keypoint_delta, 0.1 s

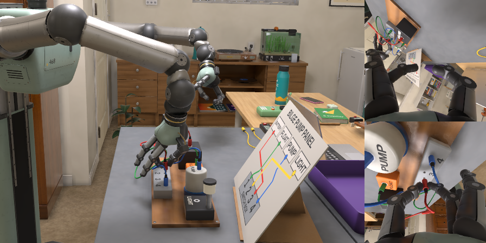R -34 457 1157, -15 94 30, -88 1 -47, 5, tips 0 -12 144, 23 78 145, 0 11 146, -23 78 145. L 119 370 1567, 8 67 -74, 78 43 46, 26, tips 0 23 129, 23 -96 135, 0 -21 131, -23 -101 131. Base. Camera 551, 1 28 96, 100 -3 0

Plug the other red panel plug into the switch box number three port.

R500500500495500497504500502t500528483i500500500m500455466r500500500 L504507514519509519522504502t500500500i500496496m500500499r500498498 B500500500
